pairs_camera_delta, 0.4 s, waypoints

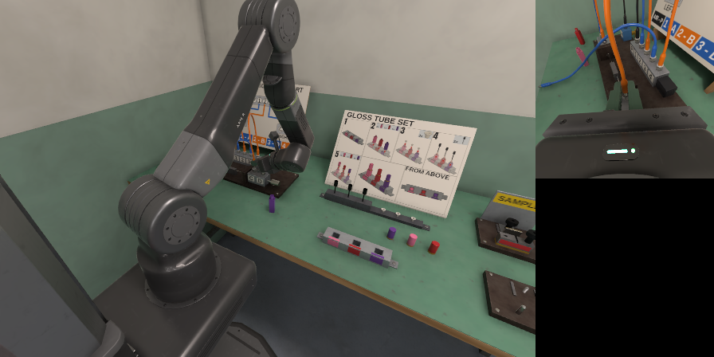R -48 -63 945, -61 0 79, 73 -38 57, 10. Base. Camera 562, -2 -84 -54

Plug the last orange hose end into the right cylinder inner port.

position x=+0 y=+4 z=-1 rotation rx=-0.4 ry=+0.4 rz=-0.4 grip=-10 | base forward=+0 left=+0 turn_left=+0.0
